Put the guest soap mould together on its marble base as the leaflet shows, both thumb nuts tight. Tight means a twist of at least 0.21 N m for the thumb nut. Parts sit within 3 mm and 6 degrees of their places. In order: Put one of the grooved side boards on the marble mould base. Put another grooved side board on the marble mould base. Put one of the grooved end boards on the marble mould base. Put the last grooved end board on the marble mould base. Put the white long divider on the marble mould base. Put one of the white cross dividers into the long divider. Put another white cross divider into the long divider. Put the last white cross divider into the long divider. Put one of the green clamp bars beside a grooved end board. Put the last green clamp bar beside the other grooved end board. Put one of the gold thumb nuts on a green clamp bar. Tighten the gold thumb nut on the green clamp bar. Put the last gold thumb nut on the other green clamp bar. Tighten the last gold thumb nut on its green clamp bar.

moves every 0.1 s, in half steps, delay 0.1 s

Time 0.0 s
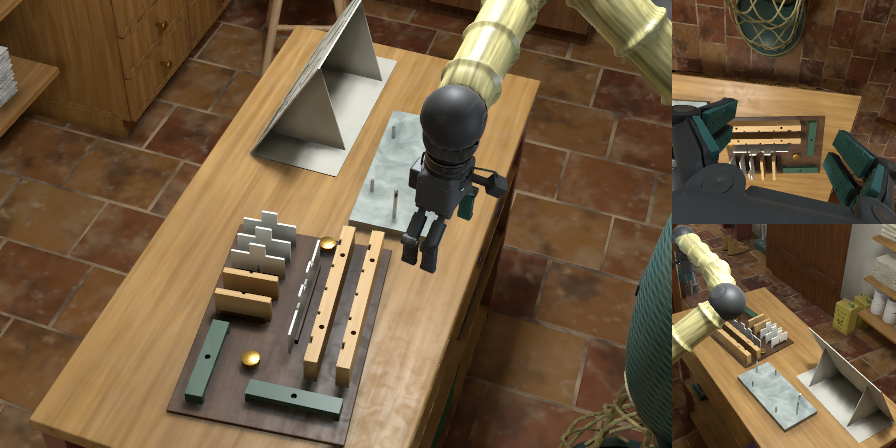C545 R544770510501600500450501413112e597714618

hold
R496500512500508500500
R491498534502520501500
R483496561504536502500
R476494587504552500500
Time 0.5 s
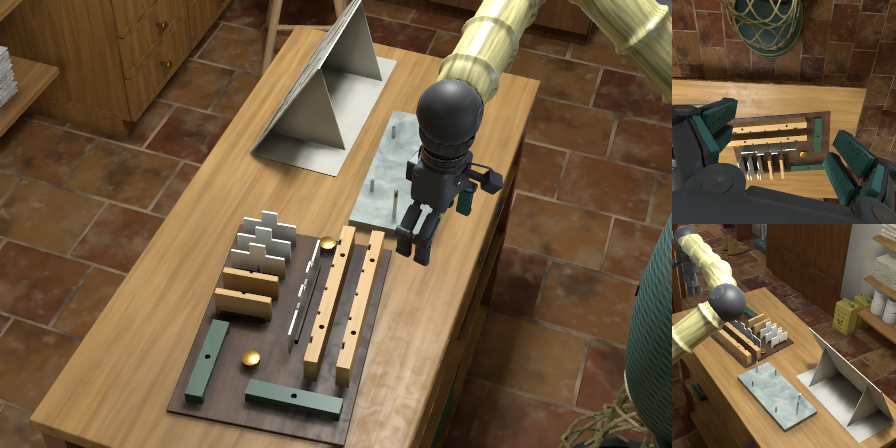C545 R543770514501600501441501419112e599713620

R472494603505560498500
R468494610507564499500
R468494610507566499500
R471492609507566499500
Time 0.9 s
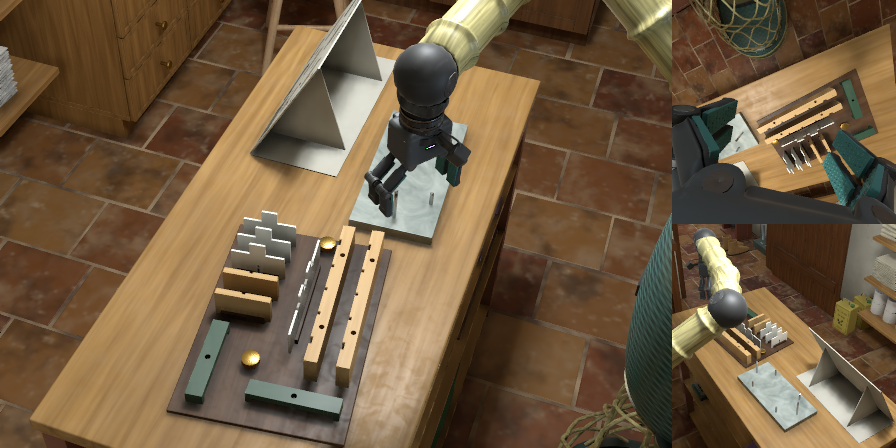C545 R535769539503600505409505459112e610709630

R470494611506566497500
R468494610506566497500
R468496610507566495500
R471494609506566494500
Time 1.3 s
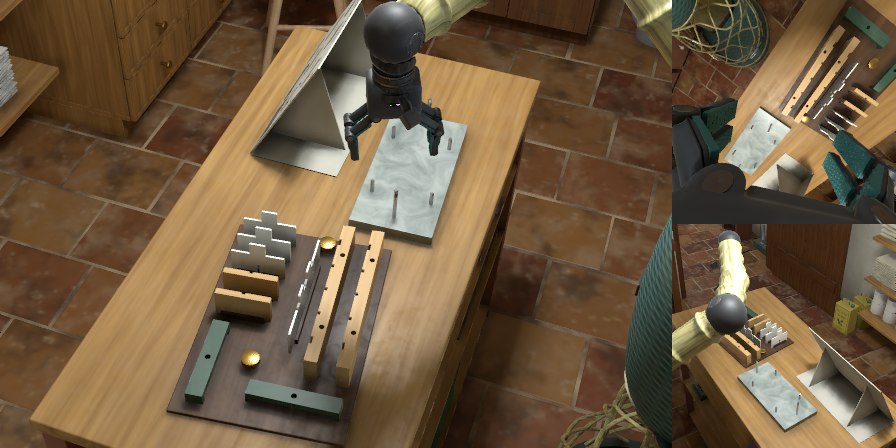C545 R528767563509599507401508508112e617707636

R469494608505564496500
R469494608505564496500
R469494608504566493500
R469494608504566493500
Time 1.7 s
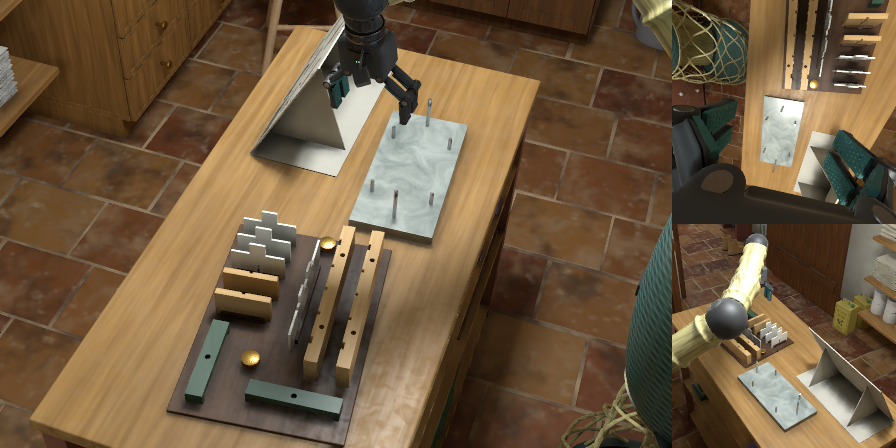C545 R521766587516599503417512555112e620708639

R469496608503566495500
R469496608501566494500
R469494608499564493500
R467496607498564495500
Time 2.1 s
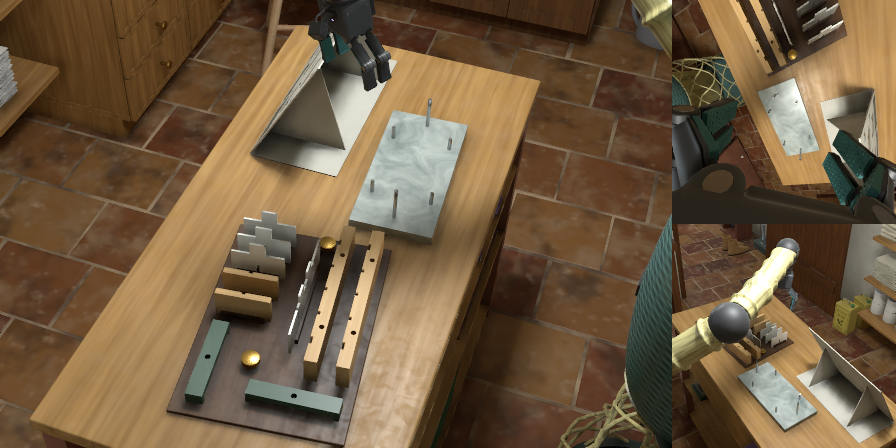C545 R515765608520598495449515585112e620710641

R468496606500564496500
R470496602500562496500
R473496592498558495500
R476498578497548496500
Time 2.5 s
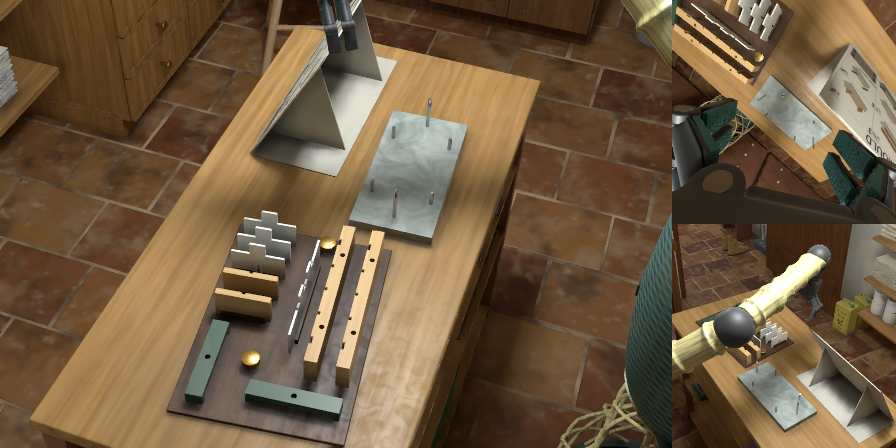C545 R507764633519596482500518598112e616716643

R480498558499536497500
R489498537500524500500
R495498518500512500500
hold
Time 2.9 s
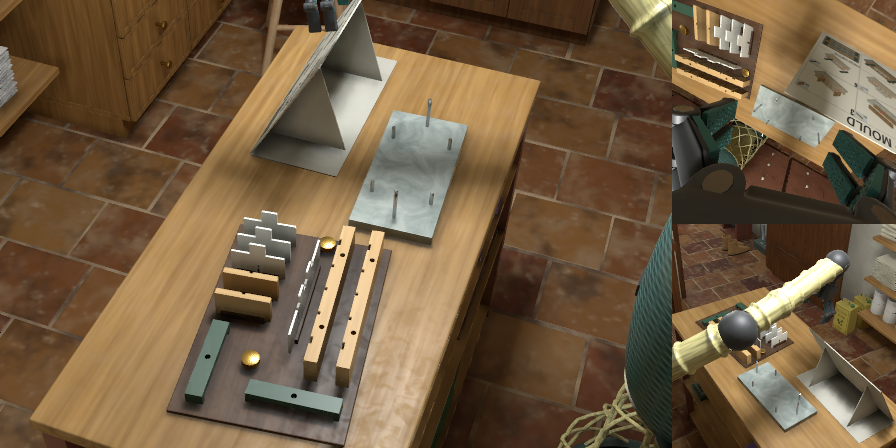C545 R504763642517596477520519596112e614719644

R498500499
R498500499502500501500
hold
hold
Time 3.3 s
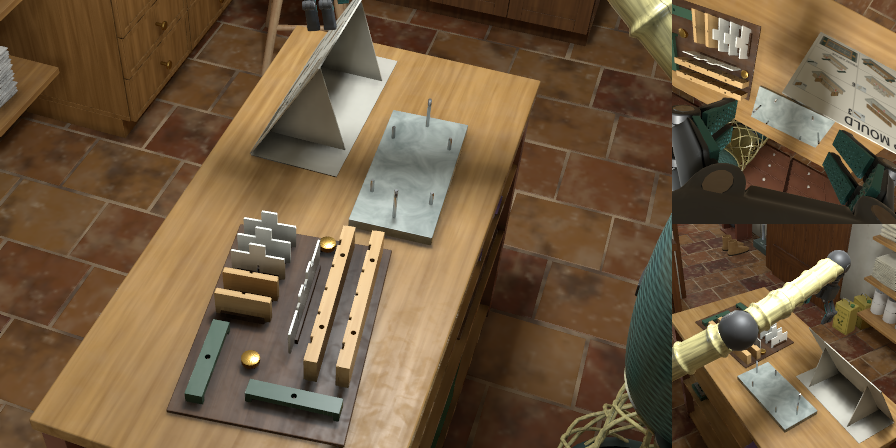C545 R504763642516596478520519596112e614719643

B501500506
B503500521
R496500495 B506500538
R493502492 B509500551
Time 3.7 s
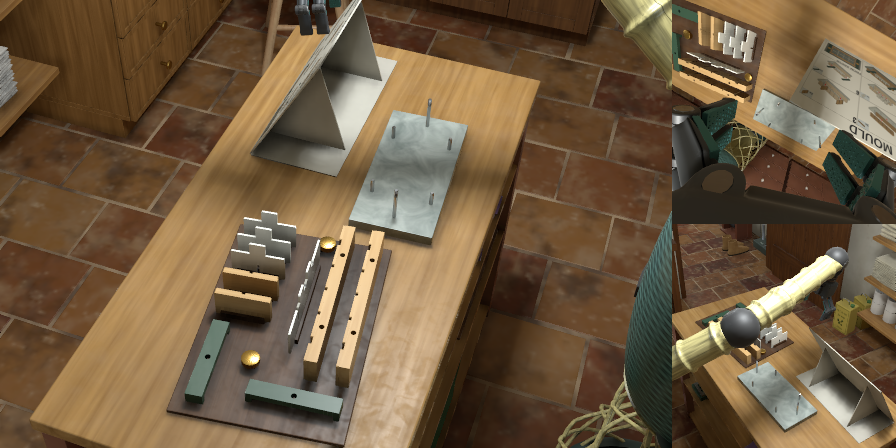C545 R495763632517596479514519597112e605719640

B509500555
R499500497 B508500550
B506500536
R504496502 B503500518
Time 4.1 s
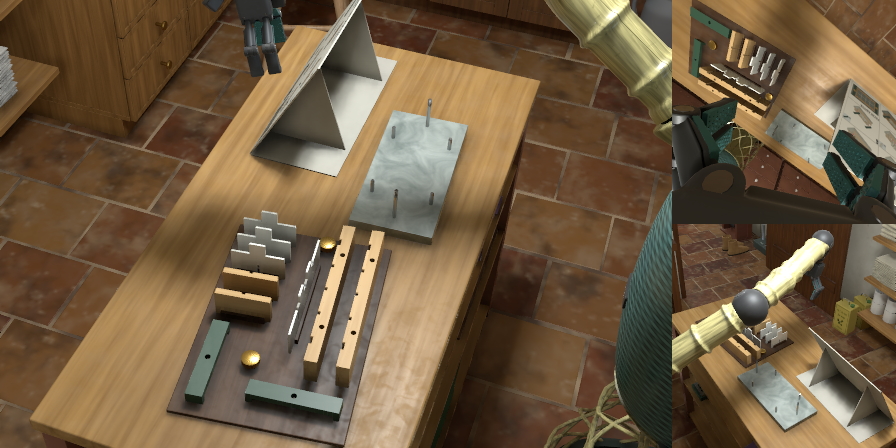C545 R476763607520596482501518598112e586719631

R504498505
R506498506
hold
hold
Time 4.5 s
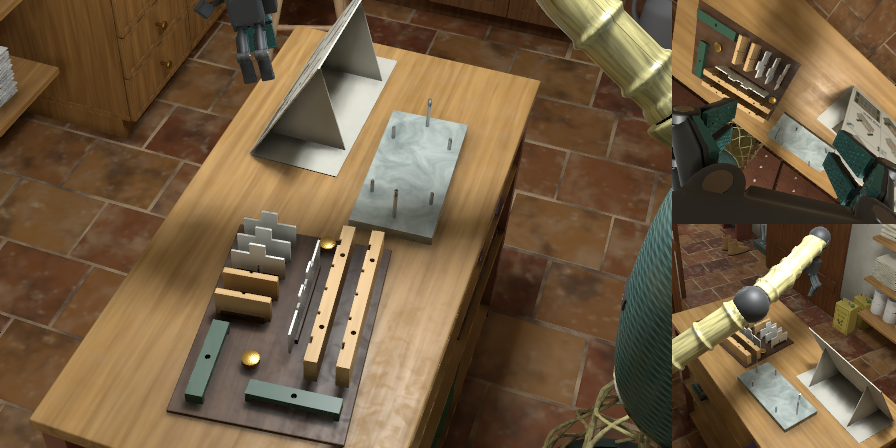C545 R475763605520596482500519598112e582719629

hold
hold
R509514482502490501460
R518532462503478504460
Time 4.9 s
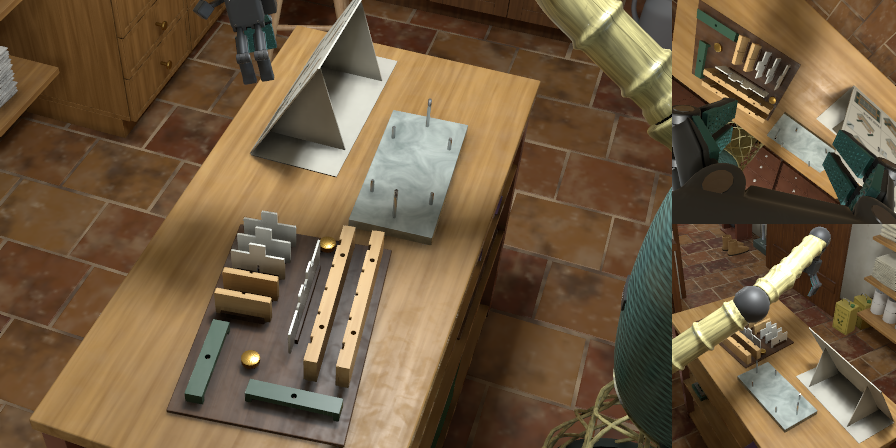C545 R475764605520596482499518598112e582719629

R528550440503464506460
R538562425504454509500
R541572415506448510500
R542574414503448511500
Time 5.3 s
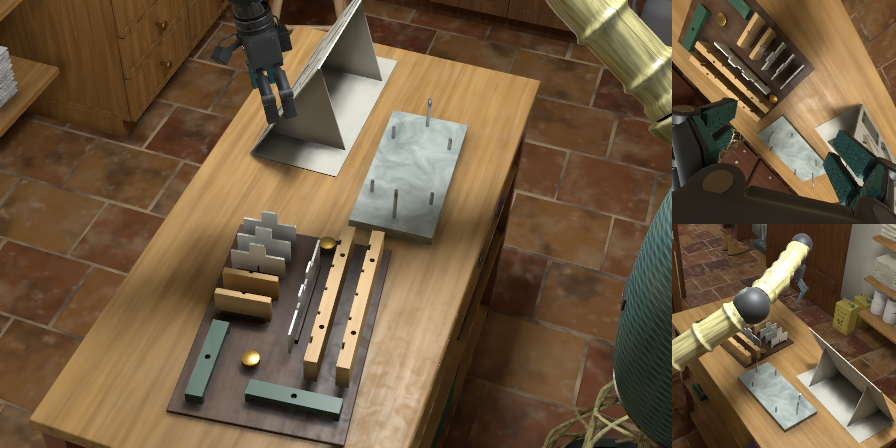C545 R482776591519598491470514594110e585717632

R544576410502446510460
R544576410501446512460
R542574414499448511466
R540574413499448511500
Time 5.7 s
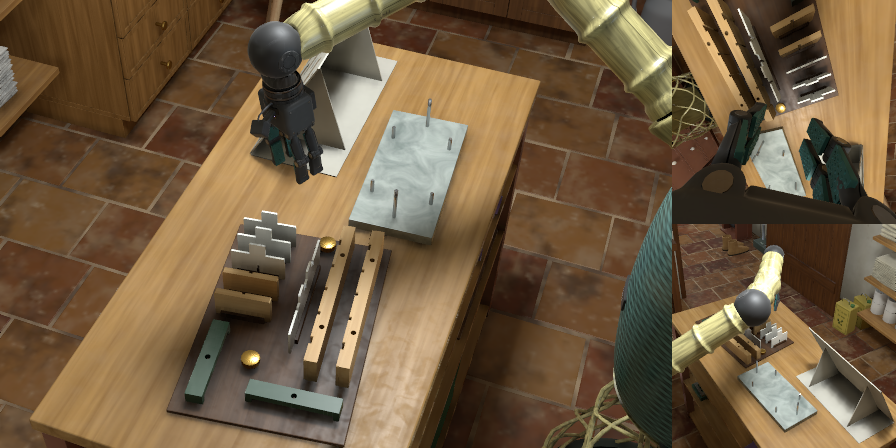C545 R492793572513599500434508574043e587718634

R540578413497450510500
R541580415497450510500
R539582419497452510500
R535584426495456509500
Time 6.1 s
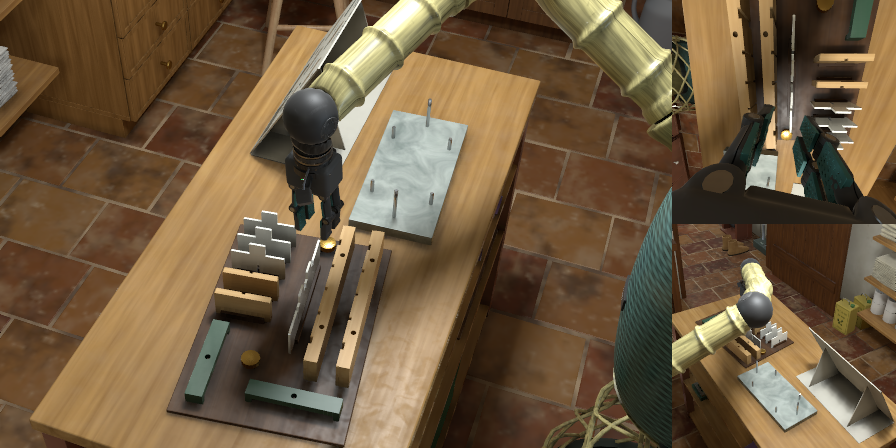C545 R501810554504600503410503544038e584721634

R527578442494466506500
R518568462495478504500
R509552482
R503538495
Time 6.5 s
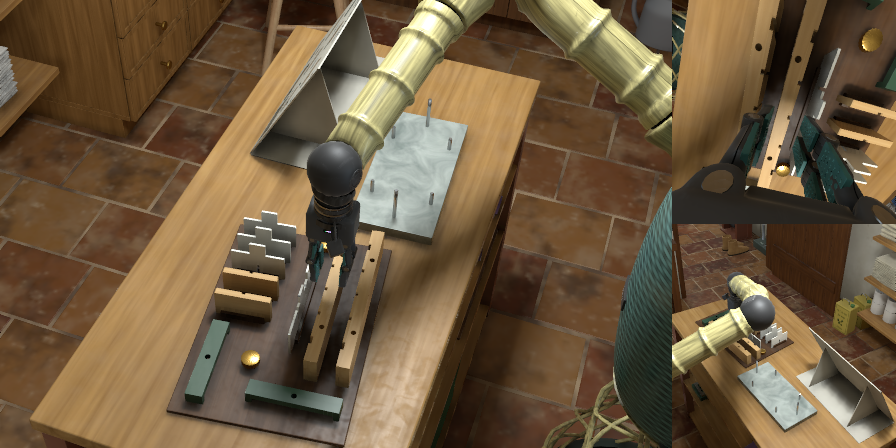C545 R507827543500600500403500523038e578729632

R500518500
R500506500500500500500
hold
hold
R500512500500498500500
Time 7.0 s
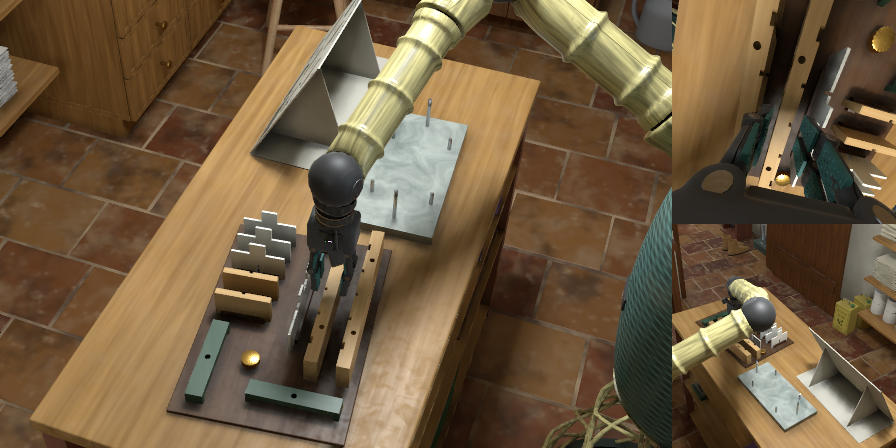C545 R507830543500600500403500523038e577730632

R500524500
R500530500500498500500
R498530499
R501526498
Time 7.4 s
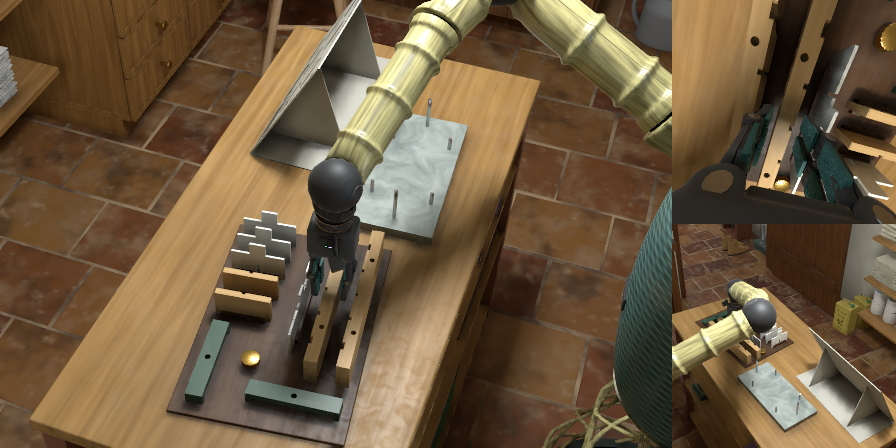C545 R506834543500600500402500522038e576732632

R501518498
R500508500
hold
R500500500
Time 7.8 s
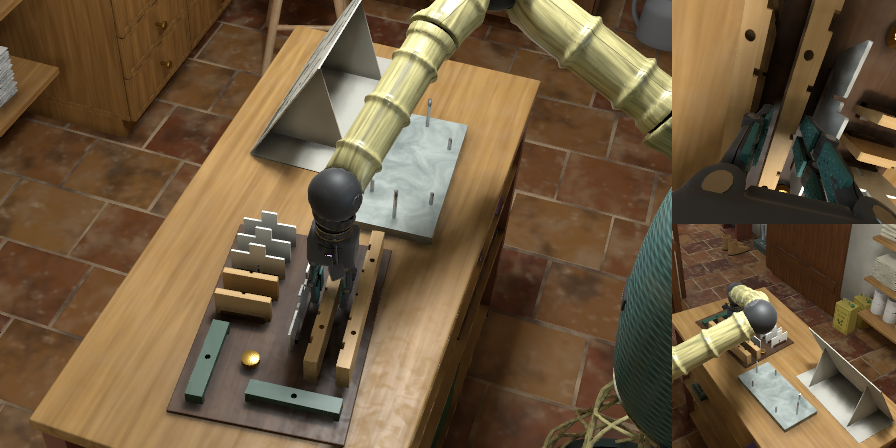C545 R506838543500600500402500522038e575734632

hold
R500500500500500500474
hold
hold
hold
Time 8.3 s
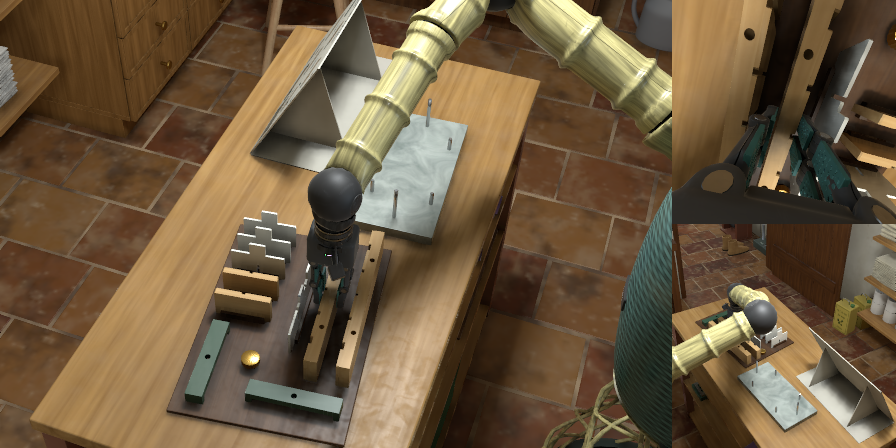C545 R506838543500600500402500522023e575734632

hold
hold
R501476498
R501448498
R500412500
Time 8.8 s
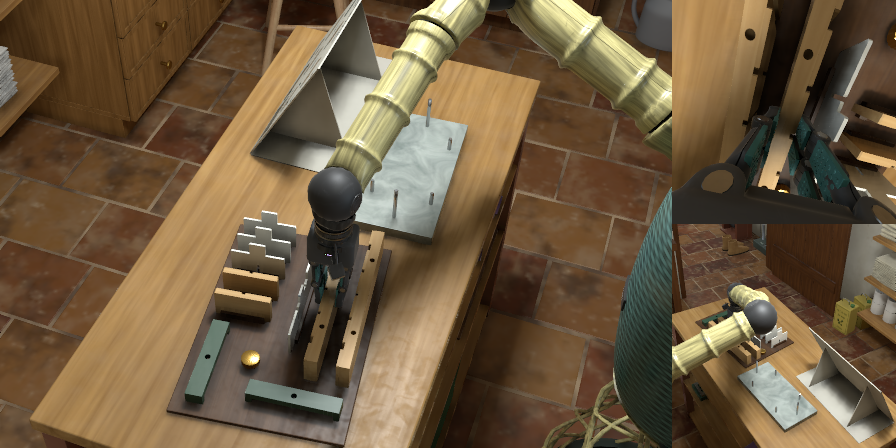C545 R506837543500600500402500522023e575734632

R502388501
R511386517
R523400537
R542432570500502500500
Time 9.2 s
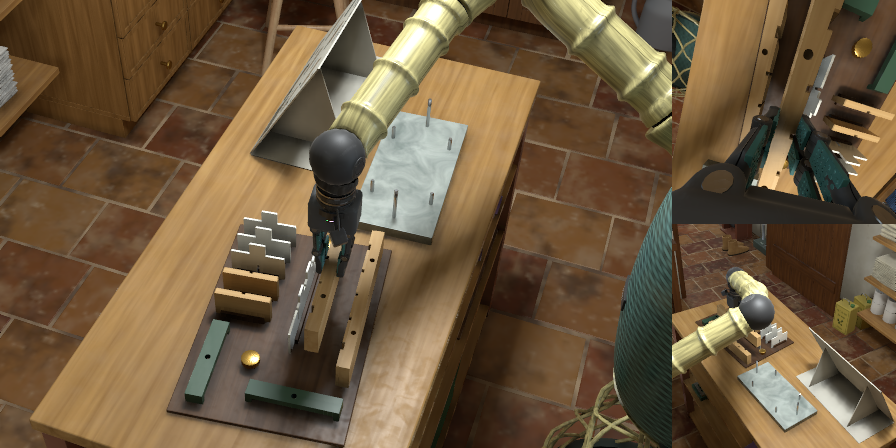C545 R507816544500600500402500522023e582724634

R555462596
R562482608501502498500
R562490608501502498500
R562496608501504498500
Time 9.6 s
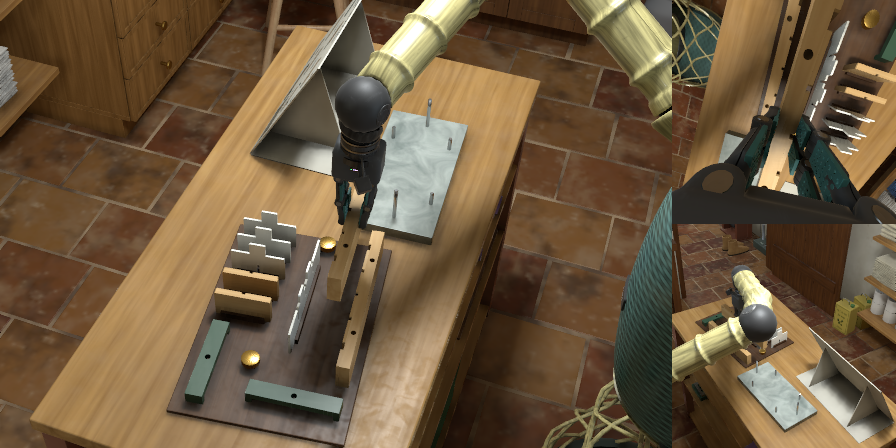C545 R518805563499600500403499523023e598721649

R564498609
R566500610501502498500
R565500612501504498500
R563500611
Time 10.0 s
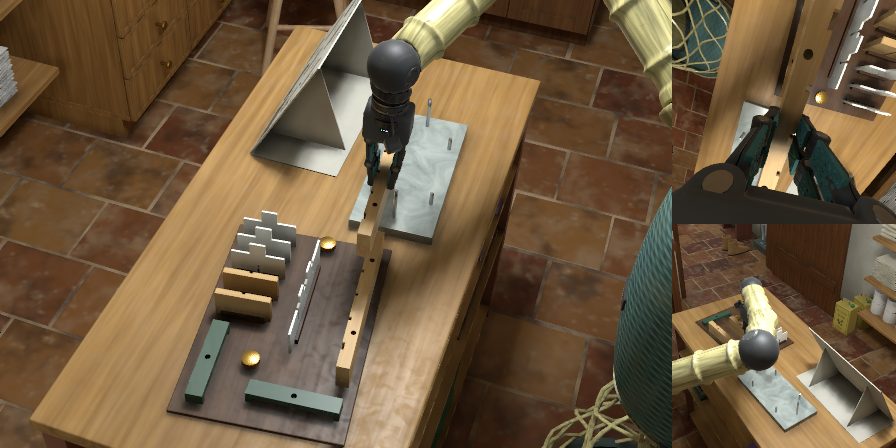C545 R532805590499600500403499525023e625726670

R564502609503502499500
R565506607503502499500
R563510607501504498500
R561524603501504498500
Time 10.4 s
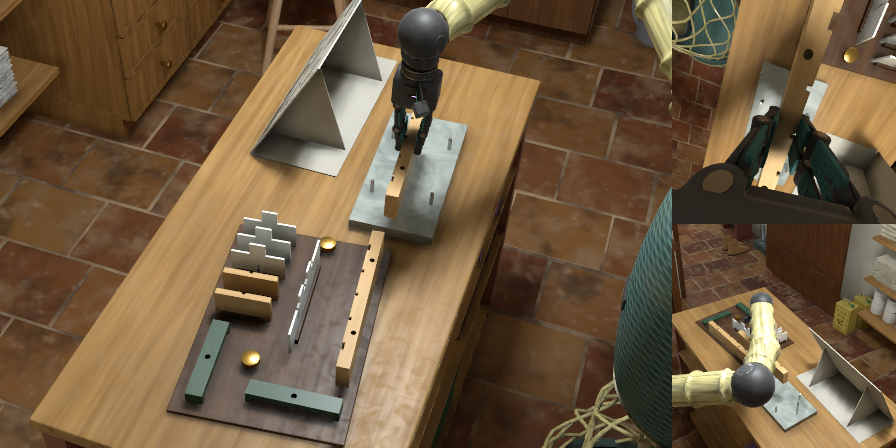C545 R544806611499600501403499526023e642732680

R553538592
R533556556
R513568523
R503560504
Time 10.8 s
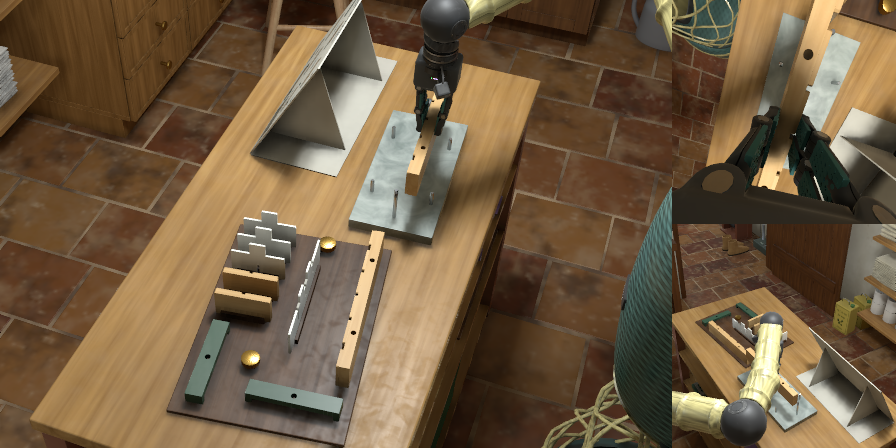C545 R555816630500600500404499528023e659745688

R500538500
R503516499
hold
hold
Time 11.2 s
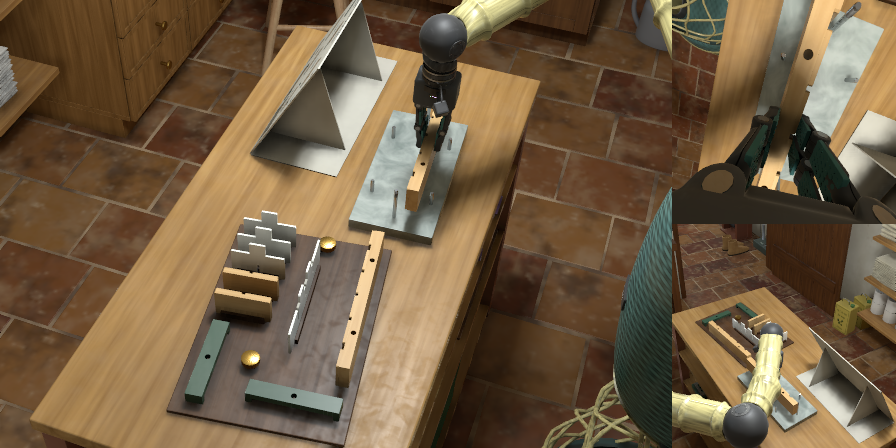C545 R555823630500600501404500528023e659746689

hold
R499498497
hold
R497498496
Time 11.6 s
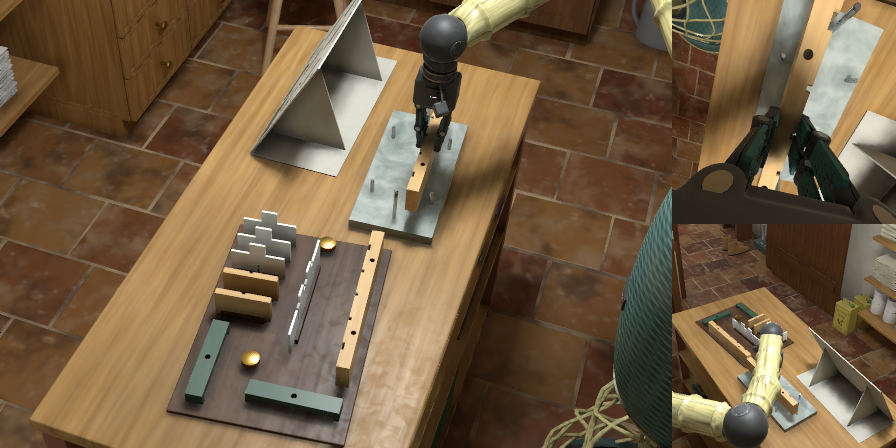C545 R555823630500600501404500528023e659746689

hold
hold
hold
R503498499
R506498497
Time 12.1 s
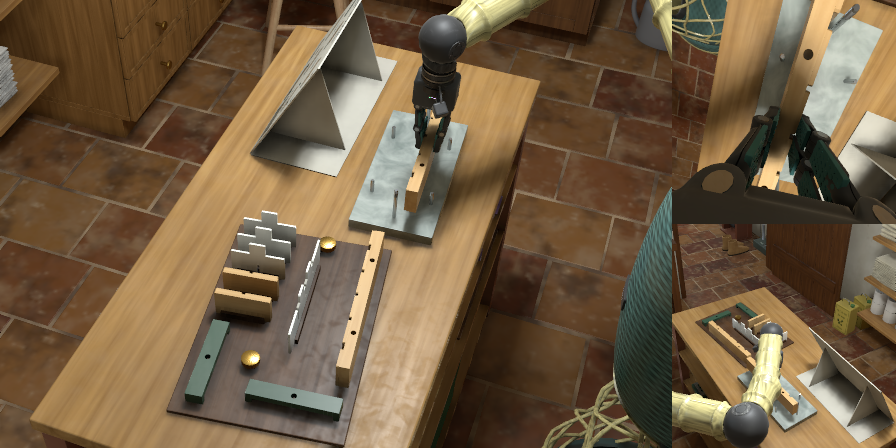C545 R555823630500600501404500528023e658746689

R510498494
R511500492500502500500
R510500494
R510500494
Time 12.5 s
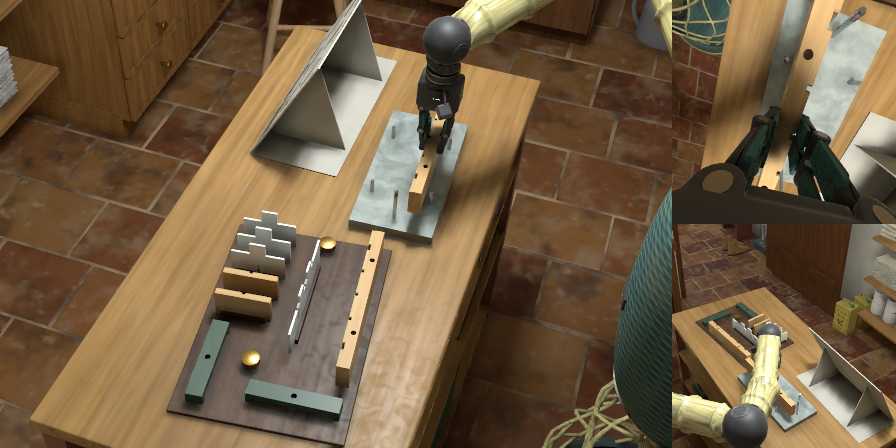C545 R557824629500600501404500529023e660747689

R510500494
R512500495
R512500495
R510500494
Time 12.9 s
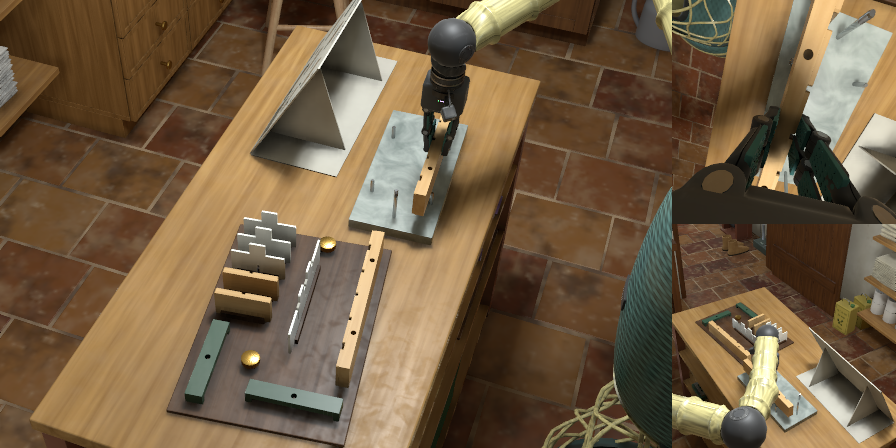C545 R559824628500600501404500529023e661747689

R510500494
R507502495500502500500
R504506497
R501510498
